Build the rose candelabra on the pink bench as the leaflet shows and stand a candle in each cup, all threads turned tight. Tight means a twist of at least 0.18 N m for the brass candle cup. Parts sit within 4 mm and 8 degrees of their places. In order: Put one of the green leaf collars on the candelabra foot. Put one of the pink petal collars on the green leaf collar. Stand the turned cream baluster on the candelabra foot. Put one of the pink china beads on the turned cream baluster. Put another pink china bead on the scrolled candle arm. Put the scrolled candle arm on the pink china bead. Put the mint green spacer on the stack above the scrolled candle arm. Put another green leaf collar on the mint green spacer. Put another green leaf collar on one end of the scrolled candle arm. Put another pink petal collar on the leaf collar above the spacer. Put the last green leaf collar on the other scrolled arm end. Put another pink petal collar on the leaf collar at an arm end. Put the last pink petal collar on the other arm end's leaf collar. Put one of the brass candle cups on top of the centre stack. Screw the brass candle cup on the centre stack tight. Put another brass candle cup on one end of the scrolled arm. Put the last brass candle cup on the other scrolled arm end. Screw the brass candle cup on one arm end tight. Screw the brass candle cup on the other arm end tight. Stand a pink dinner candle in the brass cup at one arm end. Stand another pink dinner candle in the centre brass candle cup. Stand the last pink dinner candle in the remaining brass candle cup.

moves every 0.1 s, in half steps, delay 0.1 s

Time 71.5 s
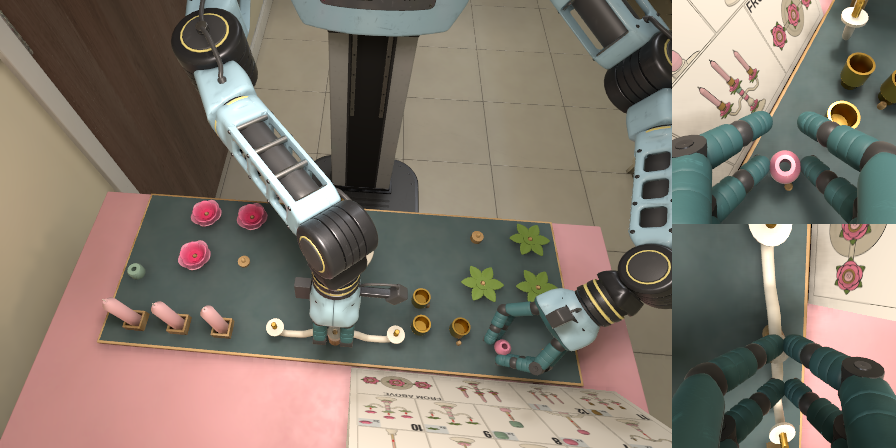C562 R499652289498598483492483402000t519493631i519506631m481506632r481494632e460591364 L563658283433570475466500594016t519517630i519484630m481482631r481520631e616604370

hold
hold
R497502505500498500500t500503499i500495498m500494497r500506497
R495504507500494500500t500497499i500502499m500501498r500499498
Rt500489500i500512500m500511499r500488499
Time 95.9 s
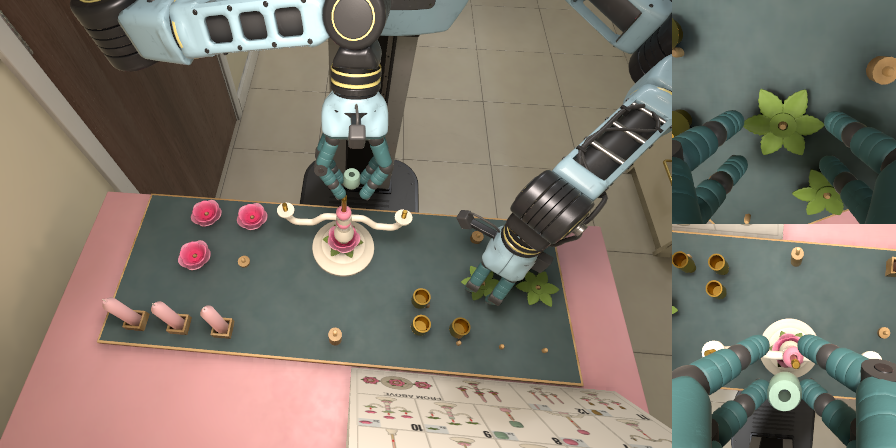C562 R505618331500593463400499500019t519483631i519517631m481518631r481482631e432581369 L564660313500600500557500582055t519535631i519465631m481465631r481535631e617592367

Rm500490497 L496498502
Rr500509497
hold
hold
R493500493 L499518502
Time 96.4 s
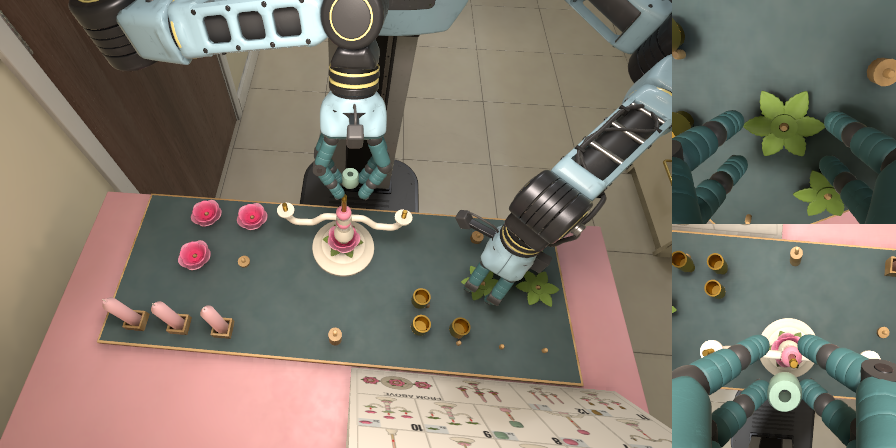C562 R505619331500593463400499500019t519483631i519517631m481518631r481482631e432581369 L564659313500600500557500582055t519535631i519465631m481465631r481535631e616592367

R490502483502500501500 L501538503
R486504478r500509498 L501546503
R487506479m500490496 L502540501t500494500i500506500m500506500r500494500
R491508489 L502524501t500499500i500502500m500502500r500498500
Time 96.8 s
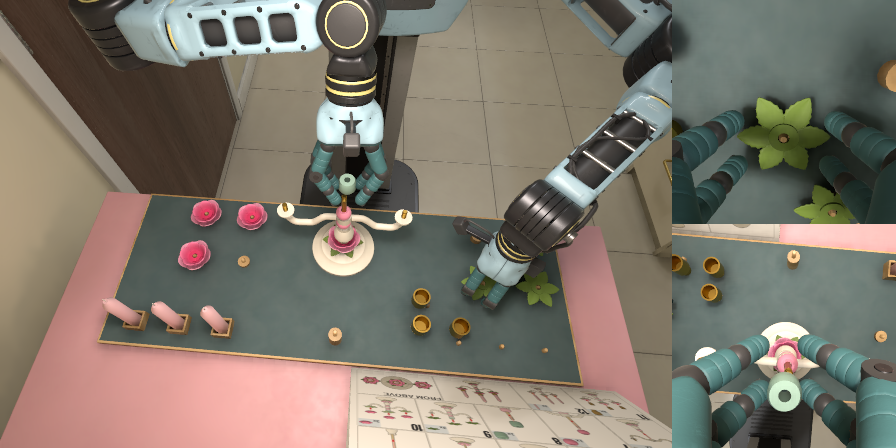C562 R503619328499593464400499499019t519483631i519517631m481518631r481482631e431582369 L564666313500600500557500582053t519535631i519465631m481465631r481535631e615595367

R495512497 L499510502t500496499i500507499m500507499r500493499
R497514501r500510497 L498502503t500495500i500505500m500505500r500495500
R499516502 Lt500495500r500495500
Rr500511497 Lt500496501i500504501m500504501r500495501
